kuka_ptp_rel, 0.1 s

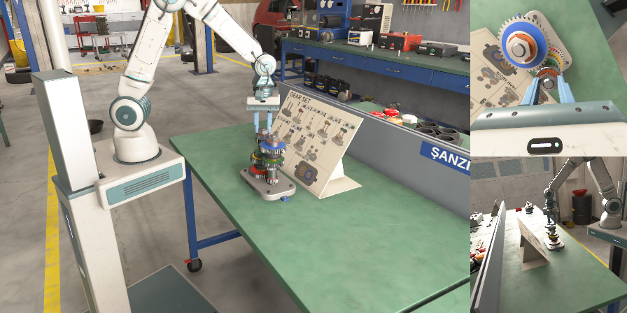R joints 40 20 7 115 -4 46 -73, 423 -249 206, 0 0 -100, -66 75 0, 31. Torso joints 600. Base. Camera -401 -1052 644, 59 68 -43, 75 -66 -2

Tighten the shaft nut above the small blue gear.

PTP_REL {A1 -1.98, A2 -0.01, A3 -2.35, A4 -0.03, A5 1.08, A6 0.06, A7 10.41}
GRIP(22.4)
